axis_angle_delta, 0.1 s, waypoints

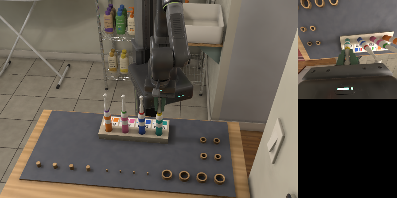R 414 -153 184, 0 0 -100, -43 -90 0, 14. Base. Camera 1273 -495 1026, -72 25 -65, 33 94 0

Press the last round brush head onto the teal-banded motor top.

position: -0.2 0.1 -1.6; rotation: 0.87 -0.46 -0.19 0.3; gripper: 0.0
base: 0.0 0.0 0.0
